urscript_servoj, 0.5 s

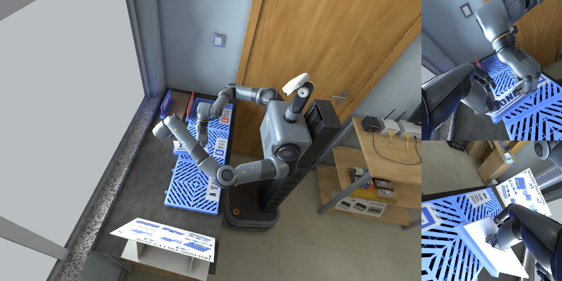R joints 48 49 -43 124 80 -72 -32, 484 -8 962, 24 0 -97, -18 98 -5, 0, tips 17 37 123, 24 55 124, 6 52 125, -13 49 120. L joints 78 37 -52 70 119 -88 -44, 580 4 1039, -25 -3 -97, 16 98 -7, 30, tips 17 -23 124, 26 -70 125, 6 -70 125, -15 -71 121. Torso joints 625. Base. Camera 493 751 1996, -5 -61 -79, -100 -2 8
servoj([0.8435, 0.8510, -0.7543, 2.1565, 1.3958, -1.2606, -0.5587]) # right
rq_move(255) # right
set_thumb([0.017, 0.037, 0.123]) # right
set_index([0.024, 0.055, 0.124]) # right
set_middle([0.006, 0.052, 0.125]) # right
set_ring([-0.013, 0.049, 0.120]) # right
servoj([1.3651, 0.6427, -0.9002, 1.2302, 2.0745, -1.5306, -0.7726]) # left
rq_move(174) # left
set_thumb([0.017, -0.023, 0.124]) # left
set_index([0.026, -0.070, 0.125]) # left
set_middle([0.006, -0.070, 0.125]) # left
set_ring([-0.015, -0.071, 0.121]) # left
set_torso([0.625])
set_base([0.000, 0.000, 0.0000])

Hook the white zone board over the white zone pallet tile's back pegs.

servoj([0.8415, 0.8514, -0.7538, 2.1588, 1.3923, -1.2574, -0.5561]) # right
set_thumb([0.020, 0.064, 0.111]) # right
set_index([0.023, 0.038, 0.117]) # right
set_middle([0.006, 0.043, 0.120]) # right
set_ring([-0.013, 0.045, 0.119]) # right
servoj([1.3466, 0.5544, -0.9058, 1.1070, 2.0624, -1.5403, -0.8385]) # left
rq_move(199) # left
set_thumb([0.017, -0.028, 0.124]) # left
set_index([0.026, -0.066, 0.125]) # left
set_middle([0.006, -0.065, 0.125]) # left
set_ring([-0.015, -0.066, 0.121]) # left
